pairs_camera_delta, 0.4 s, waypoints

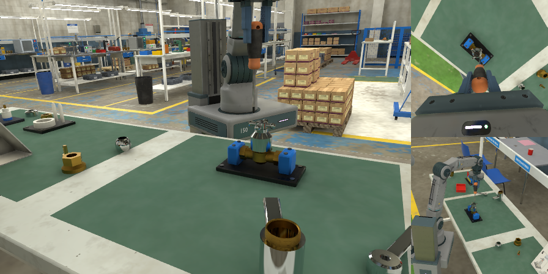R 110 -218 659, 4 95 31, -95 13 -29, 31. Base. Camera 325, -4 -95 -32

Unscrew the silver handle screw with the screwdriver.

position x=+18 y=+8 z=-6 rotation rx=+0.2 ry=+9.5 rz=+2.7 grip=-10 | base forward=+0 left=+0 turn_left=+0.0
